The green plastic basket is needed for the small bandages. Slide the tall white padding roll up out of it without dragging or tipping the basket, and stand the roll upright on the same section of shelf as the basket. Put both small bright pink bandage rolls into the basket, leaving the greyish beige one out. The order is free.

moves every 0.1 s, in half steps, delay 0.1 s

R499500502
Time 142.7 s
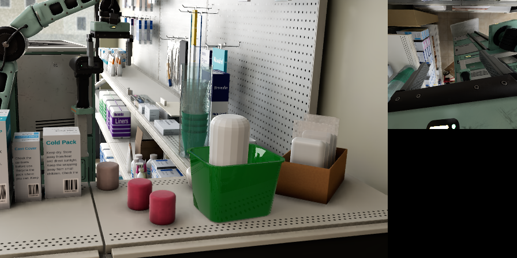C513 R436543633500600500414500450110e365527618

R505500496498498499500
R514500485498496496500
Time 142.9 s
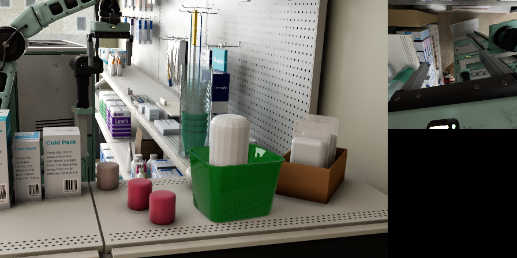C513 R436543633500600500414500450110e365527618

R534502464493490493500
R553504441487484487500
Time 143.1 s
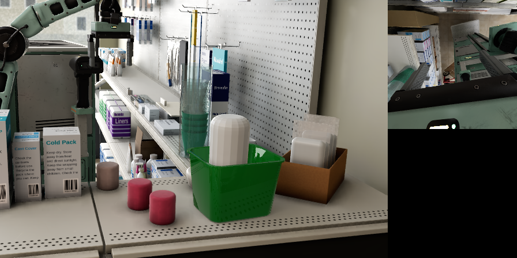C513 R438543631502600499414501448110e365527618

R570506424482478484500
R582504409481474481500
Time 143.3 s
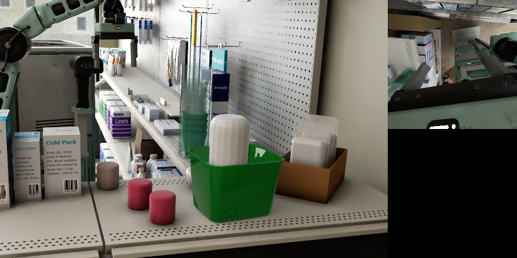C513 R444544625506600494418502443110e367528618

R585504404479472480500
R587504401479472480500
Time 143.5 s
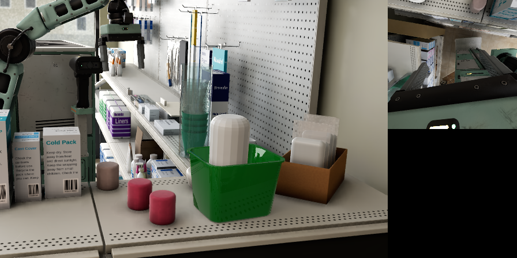C513 R452544617512599489423503436110e370529617

R588504402478472479500
R589504404478472479500
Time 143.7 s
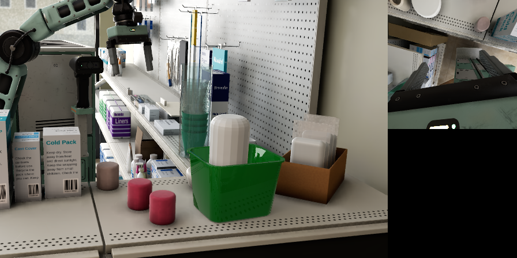C513 R460544607520597484430503429110e373529616

R584502409480472479500
R577502416481474481500
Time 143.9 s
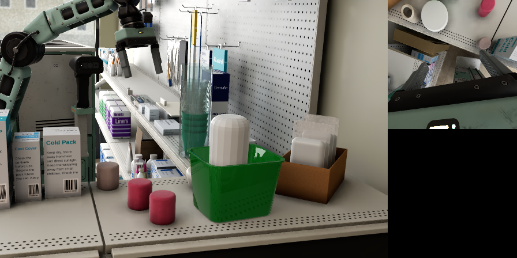C513 R468545598528594480437502423110e377531614

R562502433484480483500
R544500454488486488500
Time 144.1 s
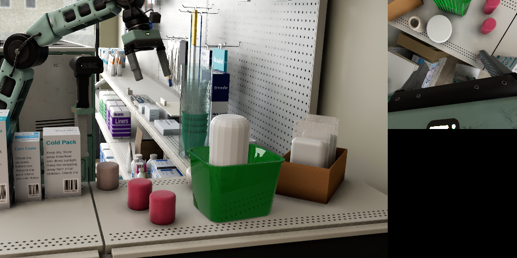C513 R476545590535591477444501417110e379532612

R525498475
R510498492498498496500
